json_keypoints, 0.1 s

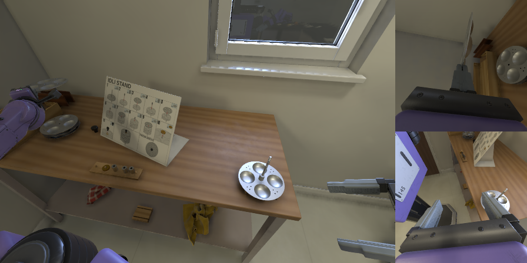R 364 -140 1091, -5 83 -56, 98 14 12, 94. L 356 872 1097, 49 87 -8, -4 -7 -100, 1. Base. Head 27 41. Camera 125 38 1412, 67 34 -66, 45 -89 0
{"right": {"points": [370.2, -239.0, 1158.6, 308.1, -148.0, 1084.4, 420.1, -131.7, 1098.1]}, "left": {"points": [297.7, 767.7, 1106.5, 355.6, 871.5, 1086.8, 356.4, 872.9, 1107.8]}, "base": [0.0, 0.0, 0.000], "head": [0.469, 0.722]}

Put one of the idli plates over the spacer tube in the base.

{"right": {"points": [370.1, -239.4, 1158.6, 308.0, -148.3, 1084.5, 420.0, -132.2, 1098.2]}, "left": {"points": [301.7, 714.6, 1150.8, 367.7, 813.8, 1133.0, 368.4, 814.8, 1152.9]}}
